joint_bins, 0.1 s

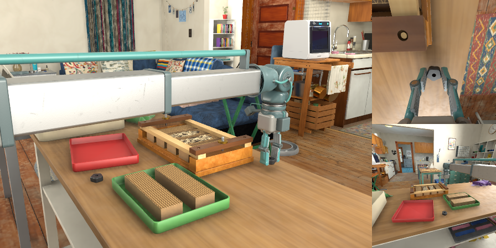R joints -5 89 255 254 0 -89 -85, 1014 91 834, 0 0 -100, 100 1 0, 31. Torso joints 591. Camera 332 -503 1179, 53 80 -27, 83 -55 0

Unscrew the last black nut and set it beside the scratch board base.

128 127 128 128 128 129 128 68 128
